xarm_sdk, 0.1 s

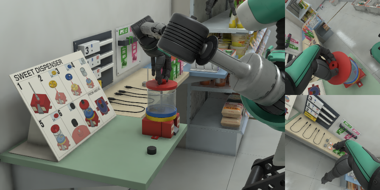R 406 -437 394, 0 0 -100, 100 0 0, 96, tips 15 -12 123, 21 106 124, 4 106 125, -13 107 122, -28 104 102. L 477 31 199, 0 -2 -100, 5 100 -2, 22, tips 16 -28 124, 22 -65 125, 4 -66 125, -12 -59 122, -28 -61 109. Base. Camera -22 1174 539, 43 -85 -30, -89 -45 -1
right.set_servo_cartesian([406.0, -437.0, 393.6, -180.0, 0.0, 90.0])
right.set_gripper_position(850)
right.move_thumb(14.9, -12.0, 123.1)
right.move_index(21.1, 105.6, 124.2)
right.move_middle(4.0, 106.3, 125.3)
right.move_ring(-12.5, 106.7, 121.6)
right.move_little(-28.1, 104.4, 102.2)
left.set_servo_cartesian([477.2, 31.1, 198.7, -179.1, 0.2, 176.9])
left.set_gripper_position(195)
left.move_thumb(15.8, -28.3, 124.1)
left.move_index(21.8, -64.6, 125.3)
left.move_middle(3.8, -66.1, 125.1)
left.move_ring(-12.3, -58.6, 121.8)
left.move_little(-28.0, -61.3, 109.5)
base.move(0.0, 0.0, 0.0)

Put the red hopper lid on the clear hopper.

right.set_servo_cartesian([406.0, -437.1, 393.6, -180.0, 0.0, 90.0])
left.set_servo_cartesian([477.7, 31.0, 190.3, -179.1, 0.2, 176.9])
left.set_gripper_position(64)
left.move_thumb(17.2, -47.9, 117.6)
left.move_index(20.8, -52.4, 121.5)
left.move_middle(4.2, -58.5, 122.4)
left.move_ring(-12.4, -58.5, 121.9)
left.move_little(-27.9, -62.0, 109.5)
base.move(-0.1, 0.1, 0.0)
